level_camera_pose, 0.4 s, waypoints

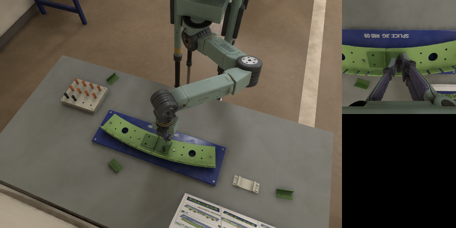R -43 868 389, -1 100 -1, 94 1 -35, 12. Base. Camera 1823, -3 87 50, 100 3 0
R489717347499600499594501465012 B500500500

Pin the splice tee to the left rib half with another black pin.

R489720347499600499594501465009
